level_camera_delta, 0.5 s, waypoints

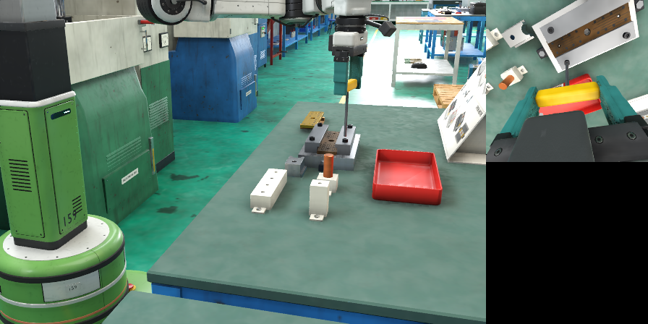R 237 210 1189, 0 100 0, 51 0 86, 83. Base. Camera 398, 0 31 95, 100 1 0

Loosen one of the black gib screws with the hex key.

R501510499500491500491 B500500500
